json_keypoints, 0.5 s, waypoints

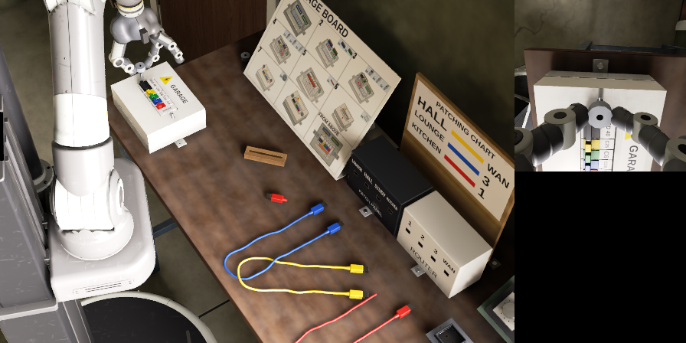R 200 530 116, 0 0 -100, 94 35 0, 20, tips 0 -23 176, 30 94 176, 0 20 177, -30 94 176. Camera 188 -936 1521, 13 60 -79, 98 -20 0
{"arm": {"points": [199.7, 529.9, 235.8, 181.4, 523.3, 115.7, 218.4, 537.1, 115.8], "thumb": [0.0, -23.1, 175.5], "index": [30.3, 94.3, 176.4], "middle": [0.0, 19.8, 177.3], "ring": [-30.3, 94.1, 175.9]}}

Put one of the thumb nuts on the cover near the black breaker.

{"arm": {"points": [199.6, 530.2, 222.3, 188.4, 526.0, 102.2, 211.9, 534.8, 102.4], "thumb": [0.0, -14.5, 172.7], "index": [30.3, 94.0, 176.4], "middle": [0.0, 6.6, 172.5], "ring": [-30.3, 94.2, 175.9]}}
